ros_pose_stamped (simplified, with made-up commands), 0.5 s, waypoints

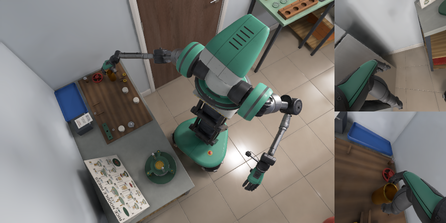R 243 -805 97, -1 -1 -100, 65 -76 0, 62, tips 15 9 125, 24 87 126, 6 85 125, -10 40 66, -21 39 59. L 226 441 121, -1 -1 -100, -98 -18 1, 96, tips 15 12 123, 21 -101 126, 4 -106 126, -13 -107 122, -28 -104 102. Base. Camera 629 234 1609, -26 -29 -92, -66 75 -5
right_pose: {position: {x: 0.2433, y: -0.8045, z: 0.0969}, orientation: {x: 0.938, y: 0.346, z: -0.005, w: 0.004}}
right_gripper: {position: 0.0624}
right_thumb: {thumb_x: 0.0150, thumb_y: 0.0087, thumb_z: 0.1246}
right_index: {index_x: 0.0236, index_y: 0.0868, index_z: 0.1256}
right_middle: {middle_x: 0.0063, middle_y: 0.0854, middle_z: 0.1254}
right_ring: {ring_x: -0.0096, ring_y: 0.0403, ring_z: 0.0656}
right_little: {little_x: -0.0209, little_y: 0.0389, little_z: 0.0593}
left_pose: {position: {x: 0.2256, y: 0.4411, z: 0.1208}, orientation: {x: 0.768, y: -0.640, z: -0.003, w: 0.007}}
left_gripper: {position: 0.0960}
left_thumb: {thumb_x: 0.0150, thumb_y: 0.0119, thumb_z: 0.1231}
left_index: {index_x: 0.0212, index_y: -0.1011, index_z: 0.1257}
left_middle: {middle_x: 0.0036, middle_y: -0.1060, middle_z: 0.1257}
left_ring: {ring_x: -0.0126, ring_y: -0.1072, ring_z: 0.1219}
left_little: {little_x: -0.0279, little_y: -0.1041, little_z: 0.1024}
base: {forward: 0.0000, left: 0.0000, turn_left: 0.000}

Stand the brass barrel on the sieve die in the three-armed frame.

right_pose: {position: {x: 0.2433, y: -0.8046, z: 0.0972}, orientation: {x: 0.938, y: 0.346, z: -0.005, w: 0.004}}
right_gripper: {position: 0.0477}
right_thumb: {thumb_x: 0.0150, thumb_y: 0.0153, thumb_z: 0.1246}
right_index: {index_x: 0.0236, index_y: 0.0777, index_z: 0.1256}
right_middle: {middle_x: 0.0062, middle_y: 0.0784, middle_z: 0.1250}
right_ring: {ring_x: -0.0098, ring_y: 0.0407, ring_z: 0.0657}
right_little: {little_x: -0.0215, little_y: 0.0386, little_z: 0.0593}
left_pose: {position: {x: 0.2257, y: 0.4411, z: 0.1211}, orientation: {x: 0.768, y: -0.640, z: -0.001, w: 0.006}}
left_thumb: {thumb_x: 0.0150, thumb_y: 0.0120, thumb_z: 0.1235}
left_index: {index_x: 0.0213, index_y: -0.1049, index_z: 0.1247}
left_middle: {middle_x: 0.0037, middle_y: -0.1062, middle_z: 0.1257}
left_little: {little_x: -0.0278, little_y: -0.1044, little_z: 0.1025}
base: {forward: -0.0006, left: 0.0002, turn_left: 0.000}
